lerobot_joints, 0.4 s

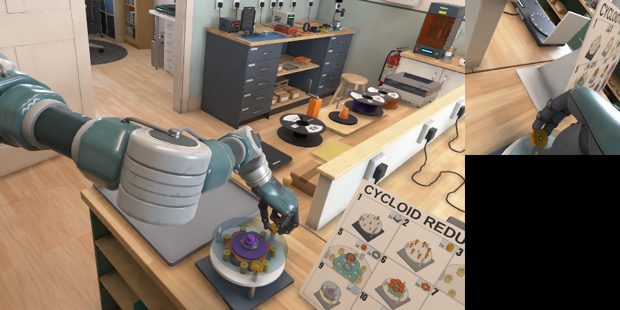R joints 95 77 -115 104 -133 72 -82, 501 -459 119, 0 -1 -100, 53 -85 0, 16, tips 11 31 123, 24 61 124, 5 63 125, -10 42 56, -22 41 51. Torso joints 774. Base. Camera -47 -775 659, 65 56 -51, 70 -70 12
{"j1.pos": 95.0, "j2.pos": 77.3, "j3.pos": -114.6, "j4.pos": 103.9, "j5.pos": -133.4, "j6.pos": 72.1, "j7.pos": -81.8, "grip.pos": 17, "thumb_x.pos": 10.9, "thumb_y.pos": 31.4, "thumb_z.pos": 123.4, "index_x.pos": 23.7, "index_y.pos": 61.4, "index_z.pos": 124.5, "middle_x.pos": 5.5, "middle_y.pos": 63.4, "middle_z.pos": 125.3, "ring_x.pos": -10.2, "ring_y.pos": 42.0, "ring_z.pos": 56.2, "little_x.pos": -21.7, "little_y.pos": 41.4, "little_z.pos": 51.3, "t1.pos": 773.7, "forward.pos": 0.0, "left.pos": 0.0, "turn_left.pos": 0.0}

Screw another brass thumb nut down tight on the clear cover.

{"j1.pos": 94.3, "j2.pos": 74.6, "j3.pos": -113.7, "j4.pos": 102.2, "j5.pos": -131.4, "j6.pos": 77.7, "j7.pos": -74.7, "grip.pos": 1, "thumb_x.pos": 21.6, "thumb_y.pos": 69.2, "thumb_z.pos": 104.5, "index_x.pos": 20.6, "index_y.pos": 44.4, "index_z.pos": 117.5, "middle_x.pos": 5.0, "middle_y.pos": 42.7, "middle_z.pos": 114.4, "ring_x.pos": -10.6, "ring_y.pos": 42.4, "ring_z.pos": 55.6, "little_x.pos": -21.3, "little_y.pos": 41.2, "little_z.pos": 51.3, "t1.pos": 773.8, "forward.pos": 0.0, "left.pos": 0.0, "turn_left.pos": 0.0}
